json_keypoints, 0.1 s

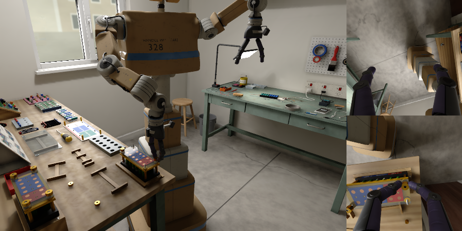R 437 -192 894, 0 0 -100, 98 18 0, 12, tips 0 -13 146, 0 16 146. L 362 305 1242, 0 0 -100, 0 -100 0, 126, tips 0 75 146, 0 -74 147. Base. Camera 1157 -441 1371, -85 38 -36, 41 91 0
{"right": {"points": [436.6, -191.4, 1014.0, 420.8, -194.7, 894.0, 452.4, -188.9, 894.0], "thumb": [0.0, -12.7, 145.7], "index": [0.0, 16.0, 146.3]}, "left": {"points": [362.3, 305.2, 1361.9, 362.2, 232.0, 1242.0, 362.0, 378.1, 1241.8], "thumb": [0.0, 74.6, 146.0], "index": [0.0, -74.0, 146.6]}, "base": [0.0, 0.0, 0.000]}

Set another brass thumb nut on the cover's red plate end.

{"right": {"points": [436.7, -191.7, 1014.4, 422.1, -194.7, 894.4, 451.1, -189.7, 894.4], "thumb": [0.0, -11.3, 145.6], "index": [0.0, 15.0, 146.3]}, "left": {"points": [362.3, 305.4, 1361.9, 362.2, 232.2, 1241.9, 362.0, 378.3, 1241.8]}, "base": [-0.1, 0.0, 0.000]}
